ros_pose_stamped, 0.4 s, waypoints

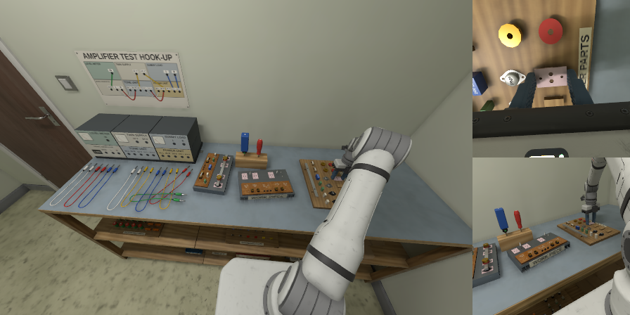R 620 -361 33, 0 -1 -100, 0 -100 1, 44. Base. Camera 6 157 717, 73 6 -68, 9 -100 0
pose: {position: {x: 0.6195, y: -0.3610, z: 0.0335}, orientation: {x: 1.000, y: 0.002, z: 0.000, w: 0.003}}
gripper: {position: 0.0436}
base: {forward: 0.0000, left: 0.0000, turn_left: 0.000}

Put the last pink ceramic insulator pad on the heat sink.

pose: {position: {x: 0.6199, y: -0.3610, z: 0.0399}, orientation: {x: 1.000, y: 0.002, z: 0.000, w: 0.003}}
gripper: {position: 0.0374}
